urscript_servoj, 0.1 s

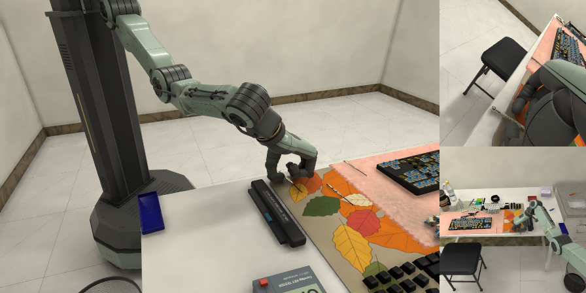R joints 25 59 44 36 -92 -71, 782 -193 4, 0 1 -100, 63 78 0, 6, tips 22 38 128, 24 75 130, 8 52 90, -13 48 80. Torso joints 412. Camera 935 -766 432, -45 74 -49, 86 50 -4
servoj([0.4399, 1.0227, 0.7622, 0.6282, -1.6038, -1.2477])
rq_move(241)
set_thumb([0.022, 0.038, 0.128])
set_index([0.024, 0.075, 0.130])
set_middle([0.008, 0.052, 0.090])
set_ring([-0.013, 0.048, 0.080])
set_torso([0.412])

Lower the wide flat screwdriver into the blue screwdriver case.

servoj([0.4399, 1.0169, 0.7558, 0.6278, -1.5907, -1.2563])
